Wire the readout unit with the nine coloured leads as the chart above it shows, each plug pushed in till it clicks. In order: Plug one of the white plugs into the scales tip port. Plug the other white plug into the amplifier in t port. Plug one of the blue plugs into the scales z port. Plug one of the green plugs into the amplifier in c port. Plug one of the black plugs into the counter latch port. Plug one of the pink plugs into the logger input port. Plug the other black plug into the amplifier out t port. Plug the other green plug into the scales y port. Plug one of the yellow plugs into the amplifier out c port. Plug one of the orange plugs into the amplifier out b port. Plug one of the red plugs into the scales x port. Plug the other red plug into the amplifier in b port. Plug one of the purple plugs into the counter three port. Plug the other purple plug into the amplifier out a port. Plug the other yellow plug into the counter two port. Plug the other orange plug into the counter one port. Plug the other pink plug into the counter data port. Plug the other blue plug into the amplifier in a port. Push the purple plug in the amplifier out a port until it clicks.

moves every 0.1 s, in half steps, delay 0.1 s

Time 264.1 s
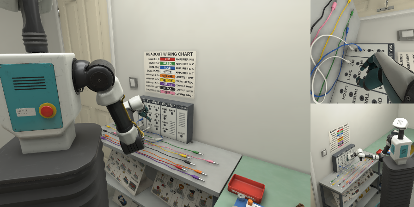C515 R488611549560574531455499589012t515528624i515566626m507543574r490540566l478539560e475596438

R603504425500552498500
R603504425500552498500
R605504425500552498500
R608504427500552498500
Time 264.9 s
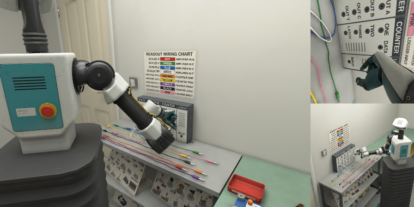C515 R531614517567573485524498597012t515528624i515566626m507543574r490540566l478539560e505583422

R579534445500538500500
R565548454498532500500
R556556462498526498500
R550564465500524498500
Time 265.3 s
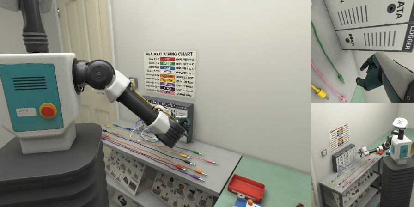C515 R547621505560573468549498587012t515528624i515566626m507543574r490540566l478539560e513576419

R546558467502522498500
R529536478500516500500
R511512491500506500500
hold
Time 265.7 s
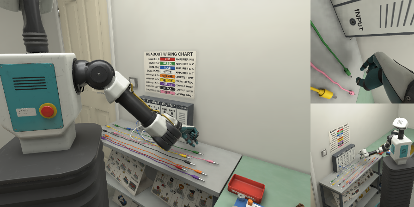C515 R557633498555573459561498579012t515528624i515566626m507543574r490540566l478539560e509580420

hold
hold
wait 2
R498498502
hold
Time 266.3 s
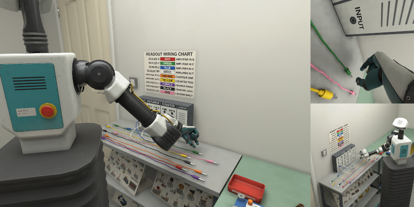C515 R557633498555573459562498579012t515528624i515566626m507543574r490540566l478539560e509580420

hold
hold
R496522502500496500500t500503500i500495499r500501500
R496548502500494500500t500508498i501490497m500500498r500501498l500500498
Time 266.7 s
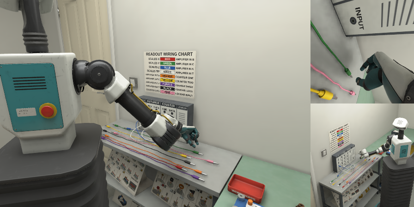C515 R557633499555573459561498579012t515528624i515566626m507543574r490540566l478539560e509580420

R496552500t500503499i500496499m499500500r500501500l500500499
R496538500500496500500t500499501i500503501r500500501
R496526502t500496501m500500501l501500501
R498520500
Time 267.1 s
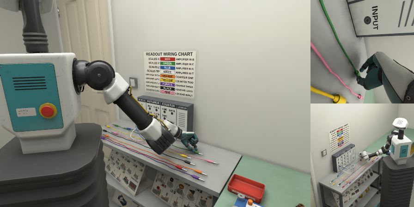C515 R556643499556573461559498581007t515531624i516562625m506543574r490540566l478539559e503584422

R498508500
R498502498
hold
hold
Rt501504500i500495500
